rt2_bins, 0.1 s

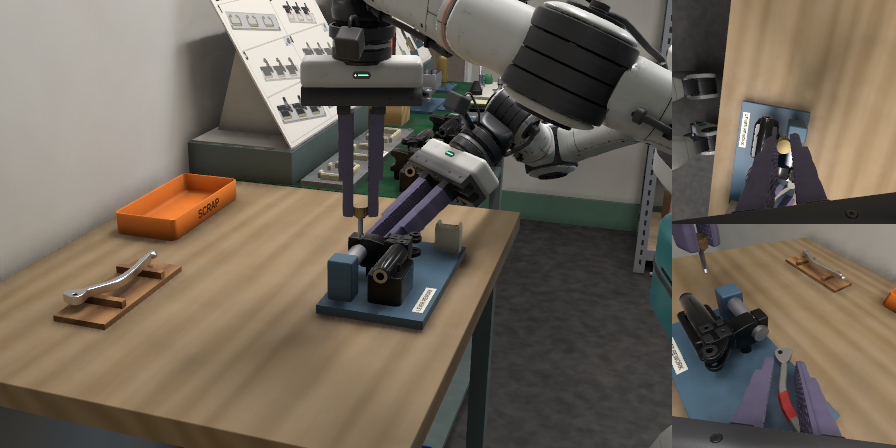R 490 -94 32, 68 42 -60, 52 -85 0, 26. L 507 47 136, 0 0 -100, 100 7 0, 16. Base. Camera 451 969 455, 8 -93 -35, -100 -9 0

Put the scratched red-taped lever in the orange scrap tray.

0 128 128 128 128 128 128 255 128 128 128 128 128 128 238 128 128 128
